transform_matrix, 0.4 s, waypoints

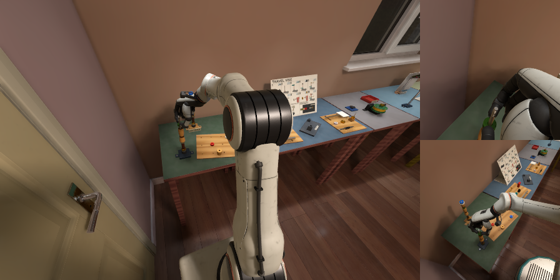R 711 51 229, -8 37 -93, 98 21 0, 8, tips 24 45 154, 25 85 156, 9 63 94, -14 59 84, -30 58 76. Camera 21 128 738, 70 -25 -67, -34 -94 0
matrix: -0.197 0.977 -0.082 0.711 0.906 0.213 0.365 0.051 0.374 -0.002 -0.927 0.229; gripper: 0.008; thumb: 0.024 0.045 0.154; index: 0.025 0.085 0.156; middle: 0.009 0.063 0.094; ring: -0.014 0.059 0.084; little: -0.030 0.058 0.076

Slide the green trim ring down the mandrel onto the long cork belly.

matrix: -0.196 0.977 -0.078 0.712 0.907 0.211 0.364 0.051 0.373 0.000 -0.928 0.213; gripper: 0.000; thumb: 0.024 0.050 0.154; index: 0.025 0.082 0.155
